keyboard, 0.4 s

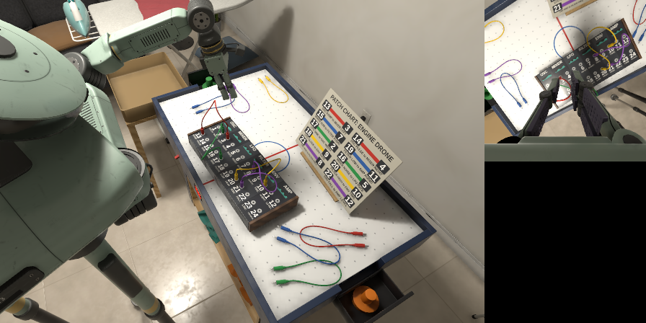R -38 606 771, 26 96 -1, -2 0 -100, 21. Base. Camera 1660, 0 78 63, 100 0 0

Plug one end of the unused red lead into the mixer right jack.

B 5 -13 -0.1
